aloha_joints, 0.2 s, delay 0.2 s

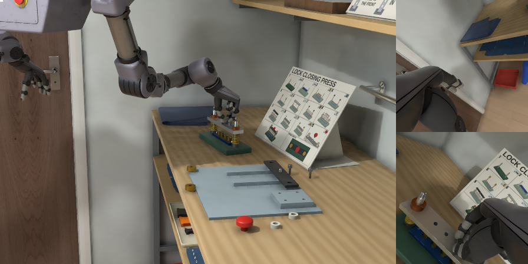R joints 24 -5 66 -28 -56 37, 625 -278 99, 4 -3 -100, 88 -47 5, 6, tips 15 37 124, 21 59 125, 5 57 125, -12 43 56, -28 41 50. L joints -34 33 137 11 -63 26, 320 340 175, 0 0 -100, -100 0 0, 96, tips 15 12 123, 26 -105 124, 5 -106 125, -16 -106 122, -40 -102 103. Torso joints 605. Base. Camera -1105 -1124 589, 84 47 -27, 49 -87 1
[-0.592, 0.573, 2.388, 0.198, -1.108, 0.457, 1.00, 0.015, 0.012, 0.123, 0.026, -0.105, 0.124, 0.005, -0.106, 0.125, -0.016, -0.106, 0.122, -0.040, -0.102, 0.103, 0.419, -0.089, 1.144, -0.484, -0.984, 0.648, 0.06, 0.015, 0.037, 0.124, 0.021, 0.059, 0.125, 0.005, 0.057, 0.125, -0.012, 0.043, 0.056, -0.028, 0.041, 0.050, 0.605, 0.000, 0.000, 0.000]

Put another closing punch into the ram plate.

[-0.593, 0.575, 2.389, 0.198, -1.107, 0.459, 1.00, 0.015, 0.012, 0.123, 0.026, -0.105, 0.124, 0.005, -0.106, 0.125, -0.016, -0.106, 0.122, -0.040, -0.102, 0.103, 0.418, -0.089, 1.144, -0.485, -0.983, 0.649, 0.10, 0.015, 0.035, 0.124, 0.022, 0.060, 0.125, 0.005, 0.059, 0.126, -0.012, 0.043, 0.056, -0.028, 0.041, 0.050, 0.605, 0.000, 0.000, 0.000]
